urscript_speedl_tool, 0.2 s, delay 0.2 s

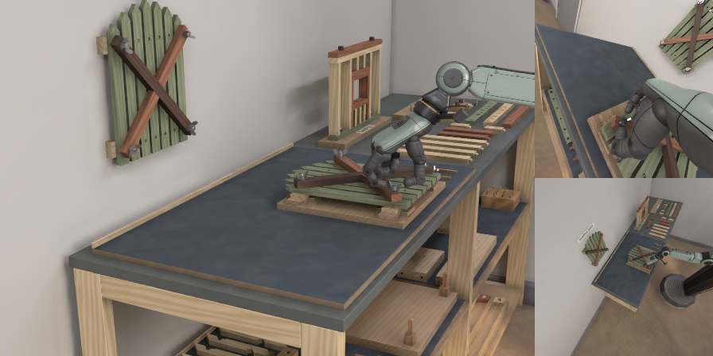R 264 497 1520, 0 100 0, -100 0 -6, 21, tips 22 28 128, 23 84 131, 8 53 87, -13 49 77. Base. Camera 580, -1 29 96, 100 2 0

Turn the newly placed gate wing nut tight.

speedl(in_tool([0.006, -0.011, -0.005, 0.00, 0.00, 0.00]), a=5)
rq_move(172)
set_thumb([0.000, 0.005, 0.008])
set_index([-0.001, 0.007, 0.013])
set_middle([0.000, 0.000, 0.000])
set_ring([0.000, 0.000, 0.000])
set_base([0.000, 0.000, 0.00])
